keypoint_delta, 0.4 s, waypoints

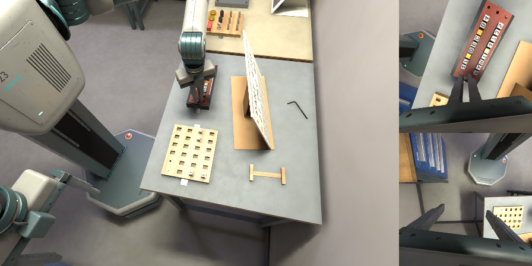R -293 466 30, 0 100 0, 37 0 93, 128. L -44 688 506, 0 100 0, 93 0 37, 14. Base. Camera 1540, -5 89 45, 100 5 0

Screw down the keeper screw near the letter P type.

R500500500 L500501500472499522528499480 B500500500
